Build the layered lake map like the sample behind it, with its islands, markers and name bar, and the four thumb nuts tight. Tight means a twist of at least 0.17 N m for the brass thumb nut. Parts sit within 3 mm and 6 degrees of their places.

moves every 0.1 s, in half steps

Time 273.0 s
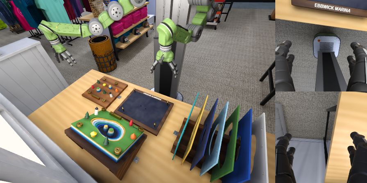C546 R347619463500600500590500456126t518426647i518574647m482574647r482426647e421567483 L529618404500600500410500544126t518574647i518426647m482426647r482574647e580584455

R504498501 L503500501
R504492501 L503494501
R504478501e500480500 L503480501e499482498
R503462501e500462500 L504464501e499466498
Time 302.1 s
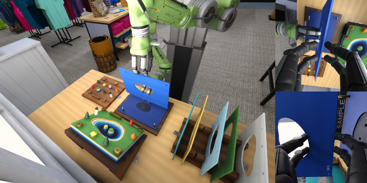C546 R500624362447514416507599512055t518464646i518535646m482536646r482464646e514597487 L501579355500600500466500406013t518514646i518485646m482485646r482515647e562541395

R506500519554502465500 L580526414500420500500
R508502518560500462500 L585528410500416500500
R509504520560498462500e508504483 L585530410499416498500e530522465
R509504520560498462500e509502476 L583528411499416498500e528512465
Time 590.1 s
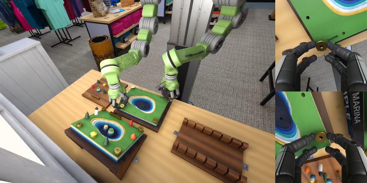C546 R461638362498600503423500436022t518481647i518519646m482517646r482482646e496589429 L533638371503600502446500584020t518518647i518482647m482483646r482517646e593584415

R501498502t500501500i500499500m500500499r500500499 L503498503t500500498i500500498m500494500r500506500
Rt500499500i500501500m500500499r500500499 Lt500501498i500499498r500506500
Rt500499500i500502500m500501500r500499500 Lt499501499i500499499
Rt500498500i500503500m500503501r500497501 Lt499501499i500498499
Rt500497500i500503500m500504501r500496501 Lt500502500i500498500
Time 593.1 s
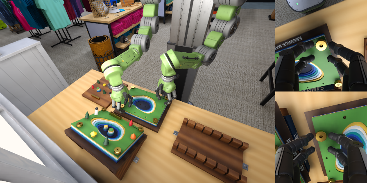C546 R468638356503600498556500583031t518476646i518524647m482523646r482477647e497580428 L526638366497600498569501428031t518524647i518476647m482477646r482523646e587599411

R507500516500386500500 L514498492500388500500
R504498518498384501500 L515498495502388499500
R502498519500384500500e501496506 L517500499502388499500e502500499
R498498516500386500500 L518500501499388498500
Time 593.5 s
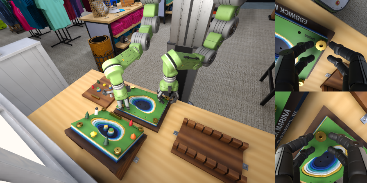C546 R468638360504600501474500597031t518476646i518524647m482523646r482477647e498578430 L530638365500600497600500502031t518524647i518476647m482477646r482523646e587601411

R494500516500384500500 L517500503499388498500
R492500517500384500500 L514500507500388500500
R489498514498384501500 L513500510500388500500
R487498510498388501500t500502500i500497500m500498500r500503500 L512500512500394500500t500497500i500503500m500502500r500498500
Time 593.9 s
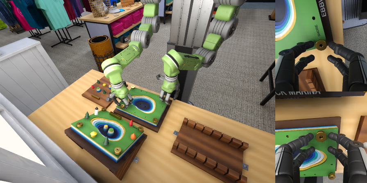C546 R466638363502600503410501544031t518476646i518524647m482523646r482477647e498575431 L532638366502600498566500575031t518524647i518476647m482477646r482523646e588603411

R490500507501408502500t500505500i500495500m500496500r500505500 L508498512500412500500t500495500i500506500m500504500r500496500
R493500503501434502500i500495500m500496500r500505500 L507500510500436500500t500495500r500496500
R496498502500464500500t500505500i500496500m500496500r500504500 L505500506500466500500t500496500i500504500m500504500r500496500
Rt500508497i500487495m500488496r500513495 L502498504500488500500t500494498i500509497m500508498r500492498
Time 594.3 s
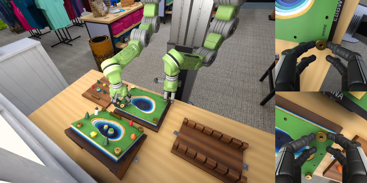C546 R464638363500600503400500504022t518481647i518520647m482519646r482482647e497573431 L534638367503600499532500595022t518519647i518480647m482481646r482519646e589602412

Rt500517493i500473488m500475489r500526488 Lt500482492i500527487m500524489r500475489
R501498502500504500500t500522489i500466482m500469484r500531483 L500500500500504500500t500473486i500540476m500536479r500464479
R504498500500522500500t500518492i500471486m500482491r500518491 L499498498500524500500t500477488i500535481m500525486r500475486
R509498500500548500500t500516493i500475489m500488495r500511495 L498498496500548500500t500478491i500531485m500515493r500485493
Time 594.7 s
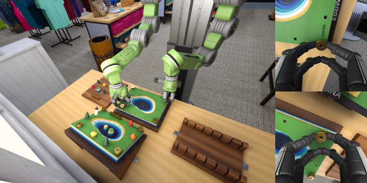C546 R465638363501600504401500516018t518483646i518517646m482506642r482496641e497574431 L533638367503600499543500590018t518517646i518483646m482495640r482505641e589602412

R513498499498578501500t500513495i500480492m500493497r500507497 L495498494500578500500t500481492i500527488m500511495r500489495
R515498495498600501500t500511496i500483494m500496499r500504499 L491498491501600502500t500484494i500525490m500509497r500491497
R514498492500610500500t500509497i500486495m500498500r500502500 L488498492501610502500t500486495i500522492m500506498r500494498
R513498490500612500500t501507498i500488496m500500501r500500501 L487498495498612501500t500488496i500518493m500503499r500497499
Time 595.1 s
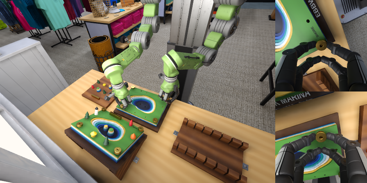C546 R467638361503600502437500578019t518483646i518518646m482507643r482494643e498577431 L531638365501600497592500539019t518517646i518483647m482494642r482506642e588600411

R510498487500612500500t501505498i500490497m500502501r500498501 L486498498498612501500t500491497i500514495m500500501r500500501
R507498486500612500500t501504499i500493498m500504501r500496501 L486498502500612500500t500493497i500511496m500497501r500503501
R502498486500612500500t500503499i500494498m500505501r500495501 L487498506500612500500t500494498i500509497m500495502r500505502
R500498485500612500500t500502500i500495499m500505502r500495502 L488500508501612502500t500495499i500507498m500494502r500506502
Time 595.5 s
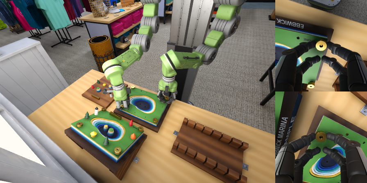C546 R468638358503600500514500599020t519482646i518519647m482511644r482490644e498580429 L528638365499600497591500459020t518518647i518482647m482491644r482510644e588598411

R496498486498612501500i500496499m500504502r500496502 L489500509501612502500t500496499i500506498m500494502r500506502
R494498487498612501500t500504499i500493498m500501500r500499500 L490500513500612500500t500497499i500505498m500495501r500505501
R491498491500612500500t500503499i500493498 L494498516498612501500i500505499m500496501
R490498491500612500500i500495498m500501500r500499500 L497498517499612503500m500498501
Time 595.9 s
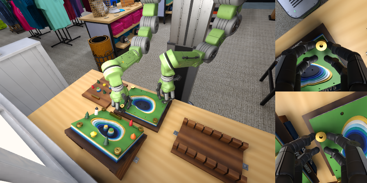C546 R467638355502600497582500557021t518482647i518518647m482513645r482488645e497583428 L525638367497600499531500405021t518518647i518482647m482485645r482515645e588595412

R487500495500614500500t500502499i500496499m500502501r500498501 L498500516500612500500t500493498i500510497m500504499r500496499
R486500498500612500500 L501500517500612500500t500490497i500515495m500509497r500491497
R486498502500612500500t500503499i500496499 L504498518500612500500t500489496i500516494m500510496r500490496
R486498504498614501500t500505498i500493498m500497499r500503499 L507498516501612502500t500491497i500513495m500504498r500496498
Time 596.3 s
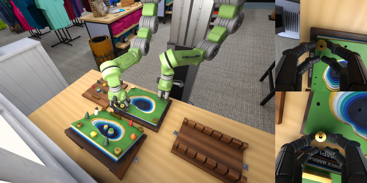C546 R463638355499600497597500478021t518481647i518518647m482515646r482487645e496585426 L526638371497600502451500413019t519518647i518483647m482493643r482507642e589592413

R486498508498614501500t500506498i500492498m500496499r500504499 L510500513499614503500t500493498i500509497m500498501r500502501
R488498512500612500500 L512500512498612501500t500495498i500507497m500495502r500506502
R490500513499612498500m500498499 L514498511500612500500t500496498i500506498m500494502r500506502
R493500514499612498500t500505499i500494498m500501500r500499500 L517498508500612500500t500497499i500505499m500494502r500506502
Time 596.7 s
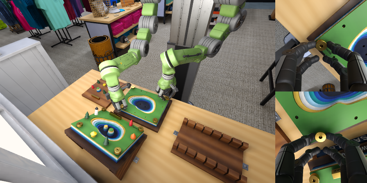C546 R461638357497600498549499413020t518481647i518517647m482511645r482490645e495587427 L528638373499600504403500477021t519518647i518482647m482488644r482512644e591588414

R497498517500612500500t500504499i500496499m500502501r500498501 L517500503500612500500
R499498518500614500500t500503499i500497499m500503501r500497501 L517500499500614500500t500493498i500510497m500502500r500498500
R504500518500612500500m500503501r500497501 L516500497501612502500t499490496i500515494m500508497r500492497
R505498517500612500500i500498499m500503500 L515500495501612502500i500514495
